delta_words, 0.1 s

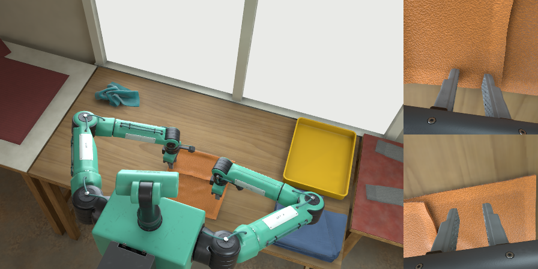R 131 1720 934, 0 100 -1, -34 -1 -94, 31. L -83 1756 1112, 0 100 0, -34 0 -94, 31. Base. Camera 1780, 3 81 59, 100 -3 0

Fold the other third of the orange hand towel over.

R left 4 near 12 tipaway 0 L left 6 up 2 near 18 tipaway 0 B500500500
